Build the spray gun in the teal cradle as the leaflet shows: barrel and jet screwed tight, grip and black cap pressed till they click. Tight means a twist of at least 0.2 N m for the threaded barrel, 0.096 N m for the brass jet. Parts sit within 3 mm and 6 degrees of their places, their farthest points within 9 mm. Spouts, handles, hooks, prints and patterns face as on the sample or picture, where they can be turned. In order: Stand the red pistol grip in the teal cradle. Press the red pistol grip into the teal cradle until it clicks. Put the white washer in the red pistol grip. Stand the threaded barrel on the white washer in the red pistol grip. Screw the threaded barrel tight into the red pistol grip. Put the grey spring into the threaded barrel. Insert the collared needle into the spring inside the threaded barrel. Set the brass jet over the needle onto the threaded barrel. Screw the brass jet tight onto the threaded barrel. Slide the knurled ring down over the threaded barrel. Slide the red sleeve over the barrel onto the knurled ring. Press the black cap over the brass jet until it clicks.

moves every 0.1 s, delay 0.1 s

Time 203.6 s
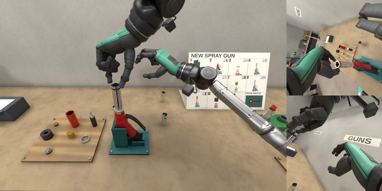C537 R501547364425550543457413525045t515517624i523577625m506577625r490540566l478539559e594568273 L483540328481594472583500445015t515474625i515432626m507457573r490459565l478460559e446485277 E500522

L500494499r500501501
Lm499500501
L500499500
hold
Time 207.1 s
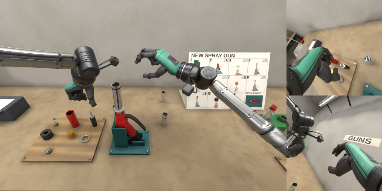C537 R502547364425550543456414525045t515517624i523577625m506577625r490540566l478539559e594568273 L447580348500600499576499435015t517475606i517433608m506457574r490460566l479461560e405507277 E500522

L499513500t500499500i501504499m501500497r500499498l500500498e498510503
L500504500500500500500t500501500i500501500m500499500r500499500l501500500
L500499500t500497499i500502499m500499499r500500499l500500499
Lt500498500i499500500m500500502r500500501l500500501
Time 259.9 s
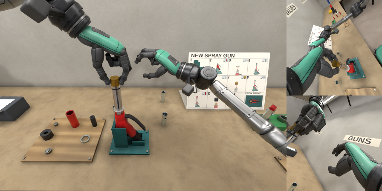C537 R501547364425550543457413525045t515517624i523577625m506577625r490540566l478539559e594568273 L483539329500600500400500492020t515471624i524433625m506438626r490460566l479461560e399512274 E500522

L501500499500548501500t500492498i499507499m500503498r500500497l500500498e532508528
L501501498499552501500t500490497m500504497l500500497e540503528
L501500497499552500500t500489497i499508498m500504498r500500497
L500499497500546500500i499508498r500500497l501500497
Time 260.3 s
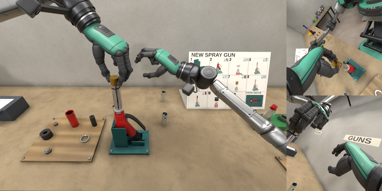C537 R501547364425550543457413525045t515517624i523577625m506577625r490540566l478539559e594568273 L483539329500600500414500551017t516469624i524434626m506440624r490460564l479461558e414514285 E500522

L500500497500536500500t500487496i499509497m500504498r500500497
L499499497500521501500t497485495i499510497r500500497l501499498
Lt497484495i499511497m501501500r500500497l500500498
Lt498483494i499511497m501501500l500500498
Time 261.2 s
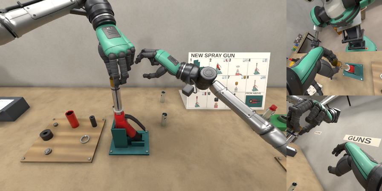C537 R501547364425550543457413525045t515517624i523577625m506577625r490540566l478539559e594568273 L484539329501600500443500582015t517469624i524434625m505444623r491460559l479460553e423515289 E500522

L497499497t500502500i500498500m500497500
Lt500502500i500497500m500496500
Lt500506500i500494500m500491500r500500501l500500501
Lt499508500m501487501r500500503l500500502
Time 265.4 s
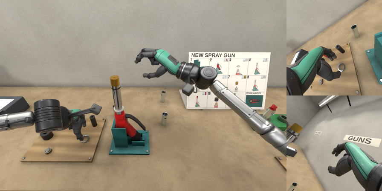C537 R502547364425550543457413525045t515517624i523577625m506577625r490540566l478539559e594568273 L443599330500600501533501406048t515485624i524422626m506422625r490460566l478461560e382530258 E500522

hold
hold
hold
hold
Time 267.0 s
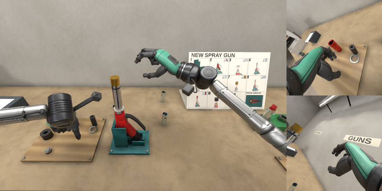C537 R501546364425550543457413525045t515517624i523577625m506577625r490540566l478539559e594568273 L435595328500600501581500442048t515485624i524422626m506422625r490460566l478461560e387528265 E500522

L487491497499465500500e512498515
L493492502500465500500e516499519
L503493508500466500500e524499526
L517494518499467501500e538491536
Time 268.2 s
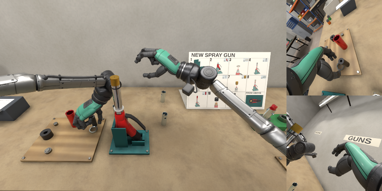C537 R501546364425550543456413525045t515517624i523577625m506577625r490540566l478539559e594568273 L448598341498600499594502533048t515485624i524422626m506422625r490460566l478461560e420525290 E500522

hold
L499506500
L498513500
L498517500
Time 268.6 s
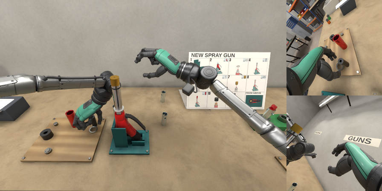C537 R502546364425550543457413525045t515517624i523577625m506577625r490540566l478539559e594568273 L448601341499600499594501533048t515485624i524422626m506422625r490460566l478461560e420526290 E500522

L499516500
L500514500
L500510500
L500505499
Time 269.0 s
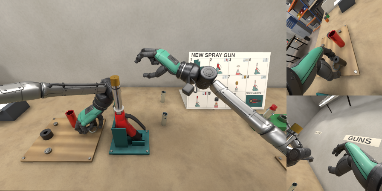C537 R501546364425550543457413525045t515517624i523577625m506577625r490540566l478539559e594568273 L447606341499600500594501533048t515484624i524422626m506422625r490460566l478461560e421529291 E500522

L500504499
hold
Lt499500501
Lt499497501i500503500m500503500
Lt499495501i500505500m500505500
Lt500495500i500505500m500505500
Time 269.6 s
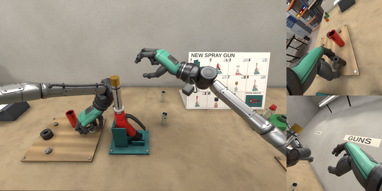C537 R501546364425550543457413525045t515517624i523577625m506577625r490540566l478539559e594568274 L448606342500600500594500533045t515484625i524423626m506423625r490460566l478461560e420529291 E500522

Lt500495500i500506500m500505500
Lt500495500i500506500m500505500
Lt500495500i500506500m500505500
Lt500494500i500506500m500505500
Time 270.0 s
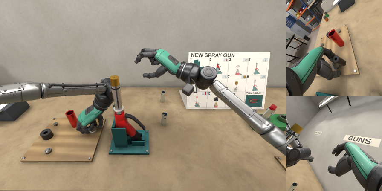C537 R501546364425550543457413525045t515517624i523577625m506577625r490540566l478539559e594568274 L448606342500600500594500533037t515482625i524430626m506430625r490460566l478461560e420529291 E500522

Lt500493500i500506500m500505500
Li500506500m500505500
Lt500491499i500506500m500505500
Lt500495499i500502500m500501500
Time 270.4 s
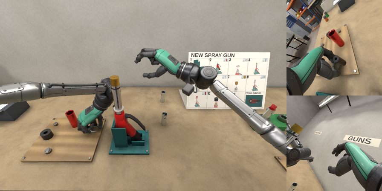C537 R501546364425550543457413525045t515517624i523577625m506577625r490540566l478539559e594568274 L448606342500600500594500533031t515482625i524436626m506435626r490460566l478461560e420529291 E500522

Lt500491498i499502499m500501499r500500499l500499499
Lr500500497l501499498
Lt500489499i499503499m500502499l501500497
Lr500500497l501500497
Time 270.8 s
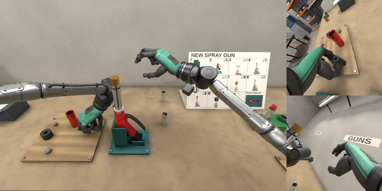C537 R501546364425550543457413525045t515517624i523577625m506577625r490540566l478539559e594568274 L448606342500600500594500533031t515482625i524437626m506436625r490460564l479460558e420529291 E500522

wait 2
Lr500499498l500499499
hold
L498505499499500501500
hold
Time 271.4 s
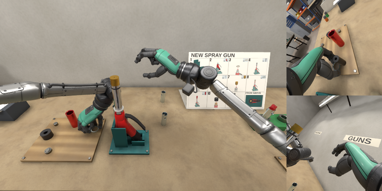C537 R501546364425550543457413525045t515517624i523577625m506577625r490540566l478539559e594568274 L448606342500600501594500533030t515482625i524437626m506436625r490459561l479460555e420529291 E500522

hold
L498498498
L498489498499500501500
L499474500
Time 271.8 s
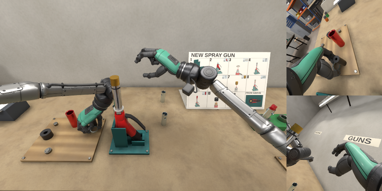C537 R501546364425550543457413525045t515517624i523577625m506577625r490540566l478539559e594568273 L447605341500600500594500533029t515480625i524436626m506435625r490459561l479460555e420528290 E500522

L500461500e497479496
L502452499500502500500e499469495
L504447498500504500500e502463494
L507445497500508500500e504459492
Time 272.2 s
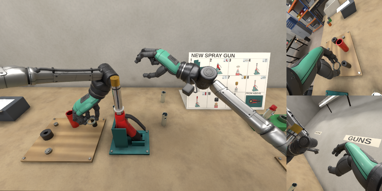C537 R502547364425550543457413525045t515517624i523577625m506577625r490540566l478539559e594568273 L448587341500600500595500531029t515480625i524436626m506435626r490459561l479460555e419517288 E500522

L511446497500512500500e504461489
L515450495500516500500e506463488
L517453494500518500500e505467487
L518455494499519500500e502474487
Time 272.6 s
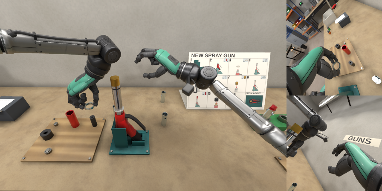C537 R501546364425550543457413525045t515517624i523577625m506577625r490540566l478539559e594568273 L453566339499600501599500510029t515480625i524436626m506435626r490459561l479460555e420501283 E500522

L518454494499519499500t502492499m500504499e504472485
L518454493500519499500e506470483
L519452493500519500500e505473483
L520450493500519500500e504480486
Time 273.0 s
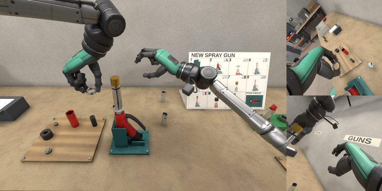C537 R501547364425550543457413525045t515517624i523577625m506577625r490540566l478539559e594568273 L462544336500600500598500479029t516480625i524436626m506435626r490459561l479460555e422490276 E500522

L521450493500519500500e504483487
L525455492500519500500e507485489
L530461490500518500500e511485491
L535480488500513500500e515490496
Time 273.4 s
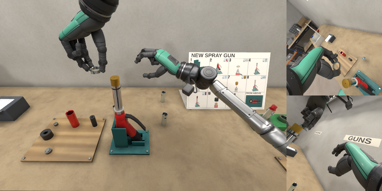C537 R501547364425550543456413525045t515517624i523577625m506577625r490540566l478539559e594568273 L471528333500600500590500457029t516480625i524436626m506435626r490459561l479460555e425483272 E500522

L534498488500508500500
L524513492500505500500
L511517497t500492499m500503499
L502513499
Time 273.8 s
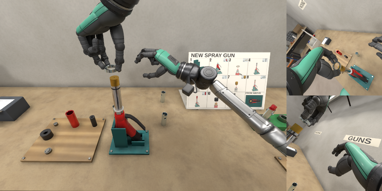C537 R501547364425550543457413525045t515517624i523577625m506577625r490540566l478539559e594568273 L481530329499600500586501449029t516480625i524436626m506435626r490459561l479460555e429483273 E500522

hold
L500500499
hold
hold
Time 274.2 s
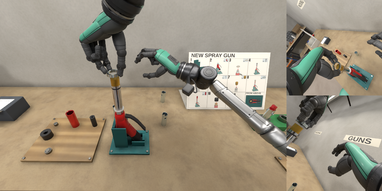C537 R501546364425550543457413525045t515517624i523577625m506577625r490540566l478539559e594568273 L481532329500600500586500449029t516480625i524436626m506435626r490459561l479460555e429483273 E500522

hold
L500501500499500497500
L501502500498500495500
hold
L500501500
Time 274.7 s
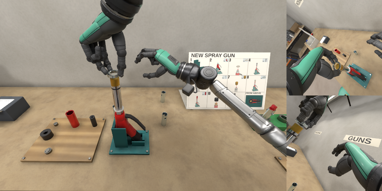C537 R502546364425550543457413525045t515517624i523577625m506577625r490540566l478539559e594568273 L482532329504600498586496449029t516480625i524436626m506435626r490459561l479460555e428484274 E500522

L500503499
L500505499
L500506500
L500506500
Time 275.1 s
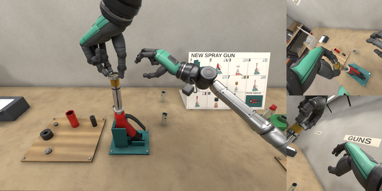C537 R501546364425550543457413525045t515517624i523577625m506577625r490540566l478539559e594568273 L482534329504600498586495449029t516480625i524436626m506435626r490459561l479460555e428485274 E500522

L500504500
hold
hold
L500505499
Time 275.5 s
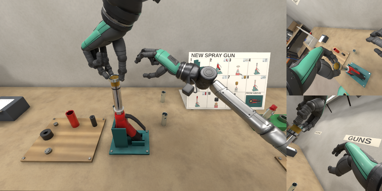C537 R501546364425550543457413525045t515517624i523577625m506577625r490540566l478539559e594568273 L482535329504600498586495449029t516480625i524436626m506435626r490459561l479460555e428485274 E500522

L500512498500500501500
L500518499
L500522499e501503503
L500525499
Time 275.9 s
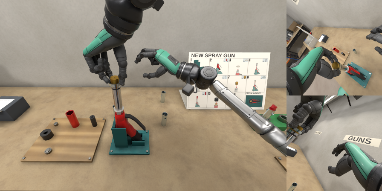C537 R501547364425550543457413525045t515517624i523577625m506577625r490540566l478539559e594568273 L482541329503600498586496449029t516480625i524436626m506435626r490459561l479460555e427487276 E500522

L500526499t499492499
L501524500
L501521500
L500515499
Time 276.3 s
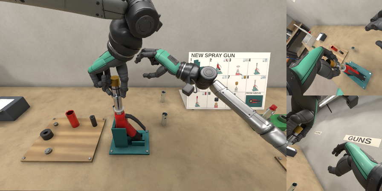C537 R501546364425550543456413525045t515517624i523577625m506577625r490540566l478539559e594568273 L482551329503600498586496449029t514480625i524436626m506435626r490459561l479460555e427489278 E500522

L500511499t501494499m500503499
L500506500t500498500i500501500m500501500
Lt500501500i500499500m500499500
Lt500501500i500498500
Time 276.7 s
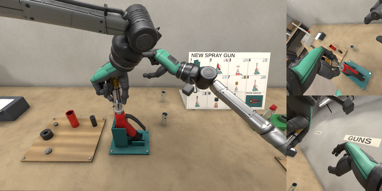C537 R502546364425550543457413525045t515517624i523577625m506577625r490540566l478539559e594568273 L482556329503600498586496449030t514480625i524436626m506435626r490459561l479460555e427491279 E500522

Lt500502500i500498500m500498500
Lt500503500i500497500m500497500
Lt500505500i500493500m500493500r500500501l500500501
Lt500505499i500489499m500491499r500500502l500500502
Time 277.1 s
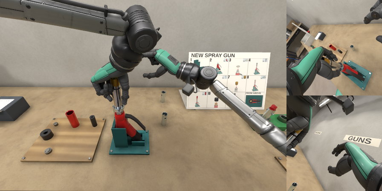C537 R502546364425550543457413525045t515517624i523577625m506577625r490540566l478539559e594568273 L482555329503600498586496449035t514483625i524433626m506432626r490459561l479460555e427491279 E500522

Lt501501499i500492499r500500504l500501503
Lt501498499r500501503
Lr500500502l500501502
Lr500500502
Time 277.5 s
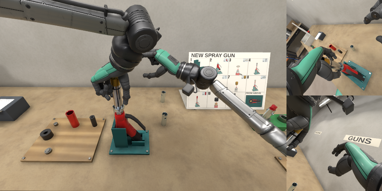C537 R501546364425550543457413525045t515517624i523577625m506577625r490540566l478539559e594568273 L482555329503600498586496449045t515483624i524424625m506424625r490460565l478461559e427491279 E500522

Lt500499500
Ll501500501
hold
L500498499
L500489499
L500478500
L500463500e502487490
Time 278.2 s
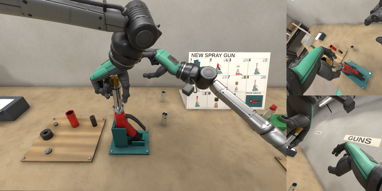C537 R501546364425550543457413525045t515517624i523577625m506577625r490540566l478539559e594568273 L482549329503600498586496449044t515483624i524424625m506424625r490460566l479461560e427490278 E500522

L499453500t500502500i500498500m500498500e503484488
L496447500501500501500e502484487
L490451502e499487488
L474471508501500502500e488495490
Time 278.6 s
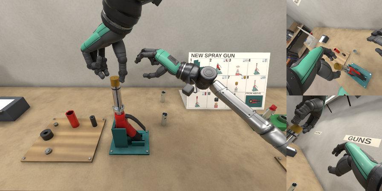C537 R501547364425550543457413525045t515517624i523577625m506577625r490540566l478539559e594568274 L480531329503600499586497449048t515485624i524422625m506422625r490460566l479461560e427484273 E500522

L459494514501500502500e476503492
L453517516501500502500
L456531514
L460538512500500501500
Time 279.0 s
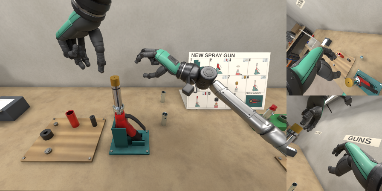C537 R502546364425550543456413525045t515517624i523577625m506577625r490540566l478539559e594568273 L463535335501600500586500449048t515485624i524422625m506422625r490460566l479461560e416487271 E500522

L462538512
L463539513e477517498
L462540513e479516497
L462539512
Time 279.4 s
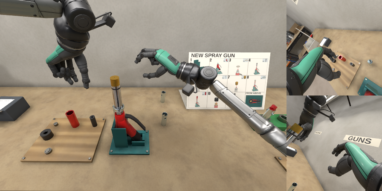C537 R502547364425550543457413525045t515517624i523577625m506577625r490540566l478539559e594568273 L445554342501600500586500449048t515485624i524422625m506422625r490460566l479461560e406495270 E500522

L462539511
L462539512e479526498
L462540512e480530499
L466540511500500501500e483532501
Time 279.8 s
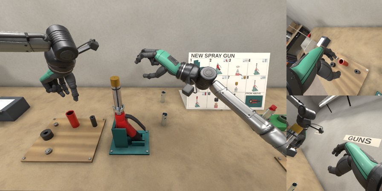C537 R502547364425550543457413525045t515517624i523577625m506577625r490540566l478539559e594568273 L432568346501600500586499449048t515485624i524422625m506422625r490460566l479461560e397505269 E500522

L473539509e488526501
L484533505
L493526501
L498513500
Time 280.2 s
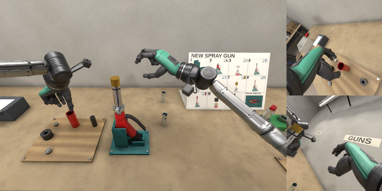C537 R501547364425550543457413525045t515517624i523577625m506577625r490540566l478539559e594568273 L424582349500600500586500449048t515485624i524422625m506422625r490460566l479461560e394513270 E500522

hold
hold
hold
L502506500
L503513501
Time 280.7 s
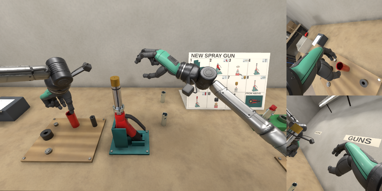C537 R502547364425550543457413525045t515517624i523577625m506577625r490540566l478539559e594568273 L424583349500600500586500449048t515485624i524422625m506422625r490460566l479461560e394514271 E500522

L502517501
L501516501e499513503
L500513500e498513502
L500510499
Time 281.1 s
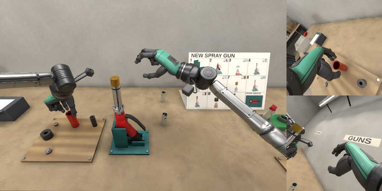C537 R501547364425550543457413525045t515517624i523577625m506577625r490540566l478539559e594568273 L425590349500600500586500449048t515485624i524422625m506422625r490460566l479461560e394518272 E500522

L500505499
hold
hold
Lt500497500i500503500m500502500
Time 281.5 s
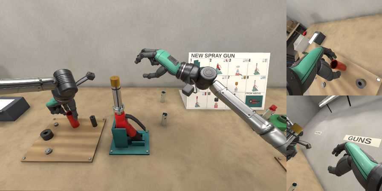C537 R502547364425550543457413525045t515517624i523577625m506577625r490540566l478539559e594568273 L425592349500600500586500449047t515484624i524422625m506422625r490460566l479461560e394519272 E500522

Lt500495500i500505500m500505500
Lt500495500
Lt500496500i500504500m500505500
Lt500496500i500504500m500505500
Li500504500
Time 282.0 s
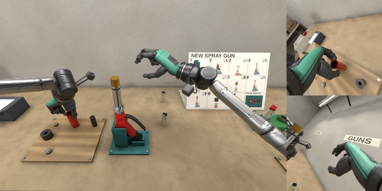C537 R501547364425550543457413525045t515517624i523577625m506577625r490540566l478539559e594568273 L425592349500600500586500449036t515479624i524428625m506428625r490460566l479461560e394519272 E500522

Lt500496500i500504500m500504500
Lt500496500i500504500m500504500
Lt500496500i500504500m500504500
Lt499500500i499500500m501500500
Lt500496499i499501500m500501499r500500499l500500499
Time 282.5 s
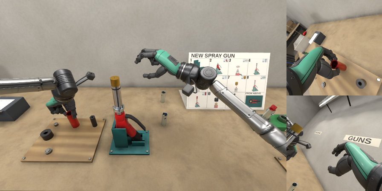C537 R501547364425550543457413525045t515517624i523577625m506577625r490540566l478539559e594568273 L425592349500600500586500449029t515477625i524432625m506432625r490460566l479461560e394519272 E500522

Lt501492498i499502499m500502499r500500497l500500497
hold
Li500504499m500504499r500500497
Lt500494499r500500497l501500498
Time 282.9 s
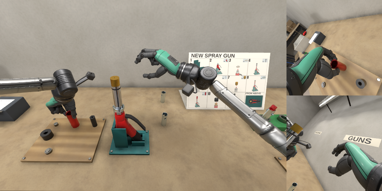C537 R501547364425550543457413525045t515517624i523577625m506577625r490540566l478539559e594568273 L425592349500600500586500449028t515475624i523432625m506432625r490460564l479461557e394519272 E500522

Ll501499498
Lr500500497l500499498
L500499500r500500497l500500498
L500494500
L500487500r499499498l500499498
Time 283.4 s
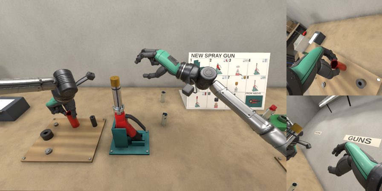C537 R501547364425550543457413525045t515517624i523577625m506577625r490540566l478539559e594568273 L425592349500600500586500449028t515476624i524432625m506432625r491460560l479460554e394519272 E500522

L500479500
L502473499
L507464497r500499499
L514456495e504484498
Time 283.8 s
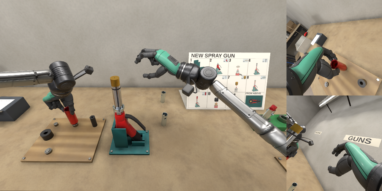C537 R502547364425550543457413525045t515517624i523577625m506577625r490540566l478539559e594568273 L425583349500600500586500449028t515476624i524432625m506432625r490459558l478459553e394516271 E500522

L522452493e508479500
L528453491e511479502
L531454490e513479503
L531456489
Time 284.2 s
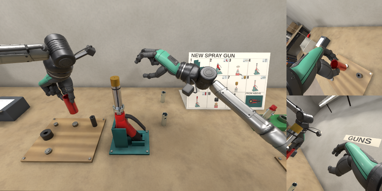C537 R501546364425550543457413525045t515517624i523577625m506577625r490540566l478539559e594568273 L434564346500600500586500449028t515476624i524432625m506432625r490458558l479459552e398507271 E500522

L531454489
L531455489
L531455489e521474501
L530454490500500499500e524469498
